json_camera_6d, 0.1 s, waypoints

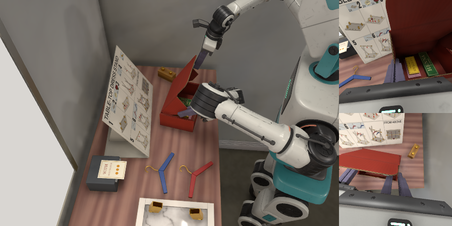R 123 -215 1255, -29 55 78, 24 -75 62, 18. L 52 1 1222, -75 21 63, 31 -73 61, 2. Base. Camera 1066, 0 -63 -78
{"right": {"position": [0.123, -0.215, 1.255], "rotation": [-0.926, -0.367, -0.087, 0.239, -0.748, 0.619], "gripper": 0.018}, "left": {"position": [0.052, 0.001, 1.222], "rotation": [-0.588, -0.654, -0.476, 0.314, -0.727, 0.611], "gripper": 0.002}, "base": [0.000, 0.000, 0.000]}

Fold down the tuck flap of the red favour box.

{"right": {"position": [0.123, -0.222, 1.234], "rotation": [-0.966, -0.174, -0.193, 0.021, -0.793, 0.608], "gripper": 0.018}, "left": {"position": [0.053, 0.000, 1.223], "rotation": [-0.594, -0.646, -0.480, 0.303, -0.732, 0.610], "gripper": 0.000}, "base": [0.000, 0.000, 0.000]}
